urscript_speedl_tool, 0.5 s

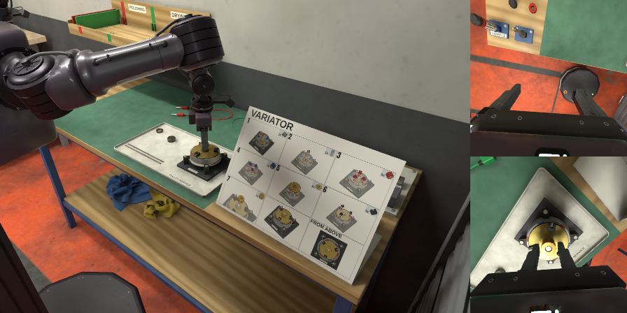R -98 567 927, 0 100 -1, 12 -1 -99, 35. L -793 380 1194, 0 100 0, 86 0 -52, 110. Base. Camera 661, 0 56 83, 100 0 0

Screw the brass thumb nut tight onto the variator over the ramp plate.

speedl(in_tool([0.000, -0.001, -0.001, 0.00, 0.02, -2.19]), a=5) # right
rq_move(173) # right
speedl(in_tool([0.000, 0.000, 0.000, 0.00, 0.00, 0.00]), a=5) # left
rq_move(0) # left
set_base([0.000, 0.000, 0.000])
